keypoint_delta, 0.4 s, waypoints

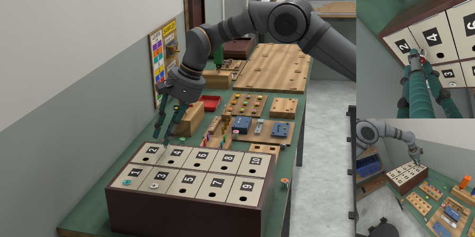R -77 563 1124, -41 91 1, 91 41 -5, 28. Base. Camera 755, -3 41 91, 100 6 0

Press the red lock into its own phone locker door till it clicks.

R456499464526502571505499532 B500500500
